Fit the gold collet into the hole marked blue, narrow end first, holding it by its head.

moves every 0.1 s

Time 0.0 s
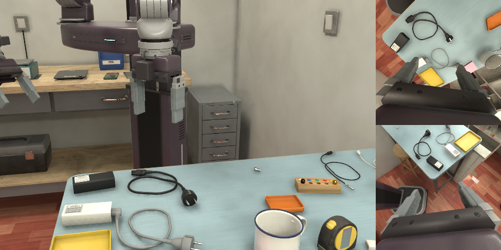C520 R390568478560573468464489407094e364460517 L484563433500600500584500445094e482444468

R500499501 L500499501500500500497
L509500504500502498500
L524502508500506495496
L539503511500509493500
R500499502 L550504514500511491497
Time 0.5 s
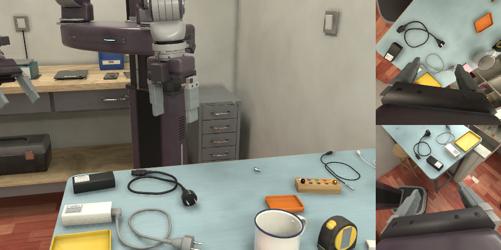C520 R389568478560573468464489407094e364460517 L496564436507600500578495438084e486445468

L555505515500513489500
L556505515501513488496
L556505515502513488500
L556506515502513488497
L556507514502513488500
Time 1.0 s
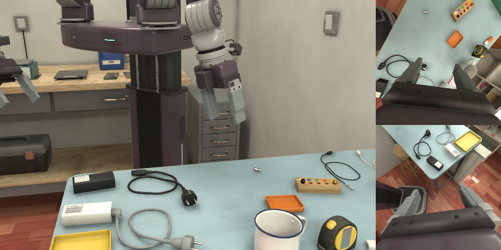C520 R389568478560573468464489407094e364460517 L525569445525597499558484420077e499448472

L556508514503513488500
L556510514504513487500
L556511514504513486500
L554512513504513486500
L553514512505513486500
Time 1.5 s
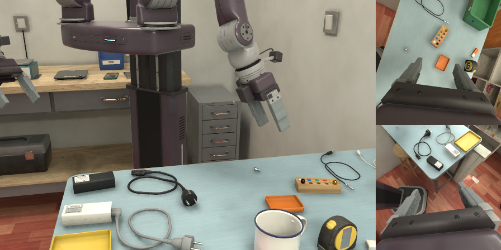C520 R390568478560573468464489407094e364460517 L554576452545589498533481408077e510459477

L550517511506513486500
L547520510507513486500
L543523509507512486500
L538526507507512487500
L532527505507511487500
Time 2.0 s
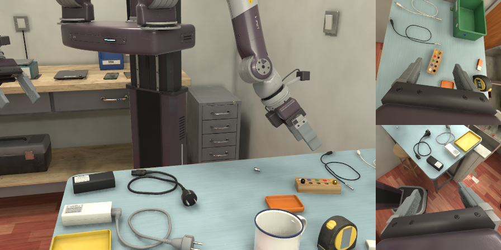C520 R390568478560573468464489407094e364460517 L577589457563578498508491401077e520479480

L525526504507510488500
L517523502506508490500
L511517501505506492500
L506510501503504495500
L502504501
